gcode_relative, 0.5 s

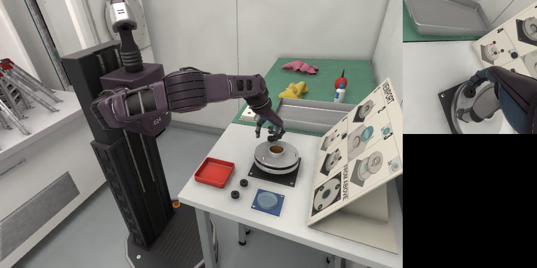R 487 98 954, -20 -12 -97, 85 48 -23, 49, tips 12 11 104, 20 72 105, 5 73 105, -9 34 55, -18 33 50. Base. Camera 647 -599 1432, -43 72 -54, 88 46 -10

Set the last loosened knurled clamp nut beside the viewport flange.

G91 G1 X19.0 Y15.5 Z-0.7 A0.0 B0.0 C0.0 S44.0
M100 (index) -0.2 -0.1 0.0
M100 (middle) 0.0 -0.1 0.1
M100 (base) -0.2 0.2 0.1
